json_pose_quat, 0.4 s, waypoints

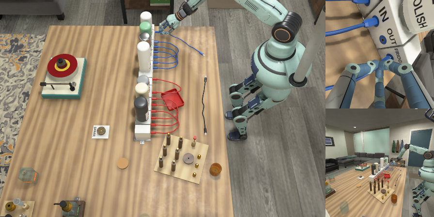R 622 -299 48, 72 10 -69, 47 -80 37, 0, tips 0 -9 146, 4 1 141, -8 4 145. Base. Camera 608 1108 1469, 0 -50 -87, -100 0 0
{"arm": {"position": [0.622, -0.299, 0.048], "rotation": [0.077, 0.868, 0.303, 0.385], "gripper": 0.000, "thumb": [0.000, -0.009, 0.146], "index": [0.004, 0.001, 0.141], "middle": [-0.008, 0.004, 0.145]}, "base": [0.000, 0.000, 0.000]}

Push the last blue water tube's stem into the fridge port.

{"arm": {"position": [0.640, -0.299, 0.049], "rotation": [0.079, 0.866, 0.303, 0.389], "thumb": [0.000, 0.005, 0.138], "index": [-0.004, -0.002, 0.138], "middle": [0.012, -0.005, 0.130]}}
